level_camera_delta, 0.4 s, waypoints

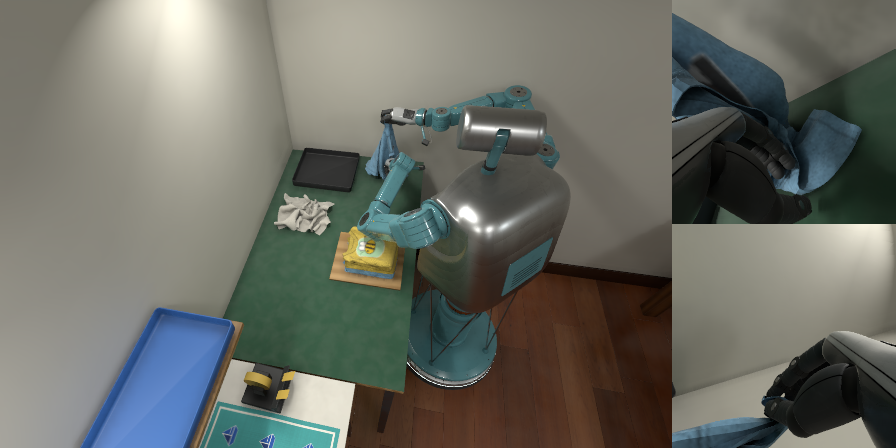R 150 902 1229, -53 60 60, -79 -60 -10, 0, tips 18 43 123, 23 56 126, 5 53 124. L 187 1164 1168, -2 100 5, 30 6 -95, 30, tips 15 -24 125, 21 -69 125, 4 -69 125. Base. Camera 1195, -4 78 62, 100 5 0

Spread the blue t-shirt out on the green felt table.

Rt502529484i497477489m500491495 L509499504501517500501t500499500i501500500m499501500 B500500500
